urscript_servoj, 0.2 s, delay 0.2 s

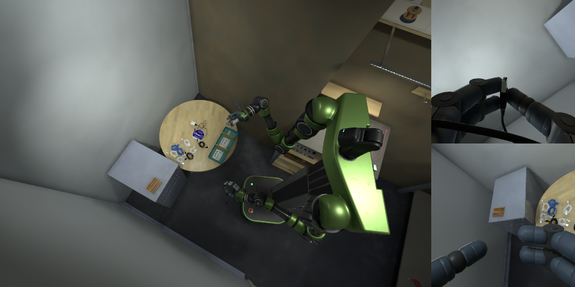R joints 39 -2 138 81 -90 97, 494 -297 796, 79 21 -57, -16 -84 -53, 30, tips 0 -24 129, 12 23 131, -12 23 131. L joints -28 -30 119 -39 -38 -7, 461 59 595, 85 -53 -4, 34 61 -72, 1, tips 0 11 144, 12 -7 146, -12 -8 146. Torso joints 821. Base. Camera 517 309 1984, 3 -36 -93, -99 -10 1
servoj([0.6818, -0.0343, 2.4078, 1.4224, -1.5678, 1.6962]) # right
rq_move(194) # right
set_thumb([0.000, -0.024, 0.129]) # right
set_index([0.012, 0.023, 0.131]) # right
set_middle([-0.012, 0.023, 0.131]) # right
servoj([-0.4818, -0.5203, 2.0741, -0.6855, -0.6689, -0.1135]) # left
rq_move(252) # left
set_thumb([0.000, 0.011, 0.144]) # left
set_index([0.012, -0.007, 0.146]) # left
set_middle([-0.012, -0.008, 0.146]) # left
set_torso([0.821])
set_base([0.000, 0.000, 0.0000])

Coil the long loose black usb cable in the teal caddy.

set_thumb([0.000, -0.024, 0.130]) # right
set_middle([-0.012, 0.022, 0.130]) # right
servoj([-0.7224, -0.4675, 1.9411, -1.3554, -0.9820, 0.3804]) # left
rq_move(255) # left
set_thumb([0.000, -0.004, 0.138]) # left
set_index([0.012, 0.003, 0.141]) # left
set_middle([-0.012, 0.004, 0.141]) # left
